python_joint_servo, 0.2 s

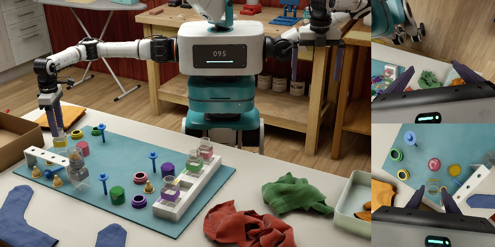R joints 103 97 -95 88 -92 97 -102, 323 -619 125, 0 0 -100, 100 6 0, 55. L joints 6 120 28 118 -47 101 -141, 288 333 331, 0 0 -100, 0 100 0, 128. Torso joints 328. Base. Camera 1699 81 916, -87 -13 -48, -12 99 -5
right.servo_j([1.789, 1.694, -1.659, 1.535, -1.603, 1.698, -1.786])
right.gripper.move(0.055)
left.servo_j([0.097, 2.098, 0.488, 2.060, -0.816, 1.769, -2.464])
left.gripper.move(0.128)
torso.move(0.328)
base.move(0.000, 0.000, 0.000)

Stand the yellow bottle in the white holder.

right.servo_j([1.786, 1.695, -1.660, 1.535, -1.602, 1.692, -1.787])
right.gripper.move(0.034)
